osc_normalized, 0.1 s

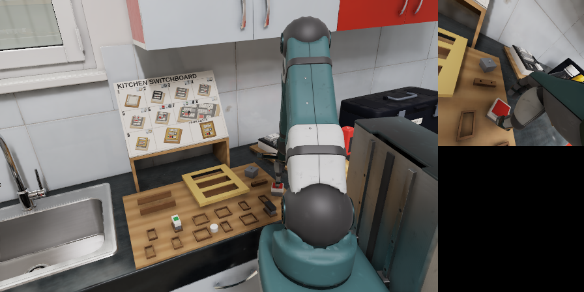R -14 -529 75, 9 -6 -99, -30 -95 3, 54, tips 15 12 124, 21 81 125, 4 81 126. Base. Camera 228 384 652, -3 -91 -42, -100 6 -6

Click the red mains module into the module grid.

[0.000, 0.000, 0.000, 0.000, 0.000, 0.000, -0.12, 0.000, 0.000, 0.000, 0.000, 0.000, 0.000, 0.000, 0.000, 0.000, 0.000, 0.000, 0.000]
